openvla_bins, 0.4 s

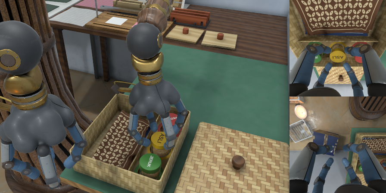R -200 150 601, 0 80 60, 92 -23 31, 50, tips 0 -35 179, 35 0 179, 0 35 179, -35 0 179. L 44 108 788, 16 83 53, -38 -45 81, 65, tips 0 43 179, 42 0 179, 0 -42 179, -42 0 179. Base. Camera 648, 0 -80 -60

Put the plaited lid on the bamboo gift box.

141 127 131 128 128 128 65 128 128 128 128 128 128 128 128 128 128 128 128 130 74 125 129 127 130 86 128 128 128 128 128 128 128 128 128 128 128 128 128 128 128
